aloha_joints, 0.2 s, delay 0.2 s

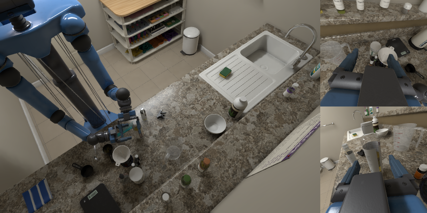R joints -22 15 80 74 -50 -76, 572 158 123, 34 93 -16, 94 -34 0, 88. L joints 2 24 114 24 -82 -18, 674 152 293, 78 -36 -50, -42 -91 0, 88. Torso joints 761. Base. Camera 1103 79 1215, -43 28 -86, 61 79 -4
[0.041, 0.415, 1.998, 0.411, -1.432, -0.317, 0.93, -0.380, 0.261, 1.392, 1.291, -0.875, -1.328, 0.93, 0.761, 0.000, 0.000, 0.000]

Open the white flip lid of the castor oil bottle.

[0.042, 0.415, 1.997, 0.412, -1.432, -0.318, 0.93, -0.396, 0.281, 1.356, 1.299, -0.856, -1.342, 0.93, 0.761, 0.000, 0.000, 0.000]
